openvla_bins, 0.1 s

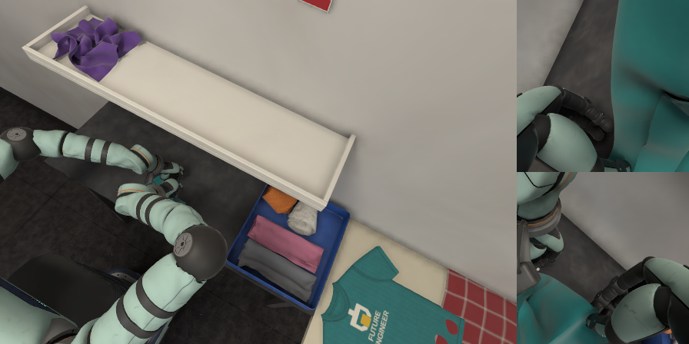R -271 74 866, -12 45 89, 61 -67 42, 0, tips 12 36 103, 17 47 105, 4 46 104. L -321 27 1028, -24 50 83, -83 34 -44, 33, tips 13 -16 104, 18 -61 105, 3 -62 105. Base. Camera 1776, 12 -45 -89

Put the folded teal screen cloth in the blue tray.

128 128 128 128 128 128 0 128 128 128 128 128 128 128 128 128 128 129 128 128 128 128 70 128 125 126 128 130 127 128 129 127 128 128 128
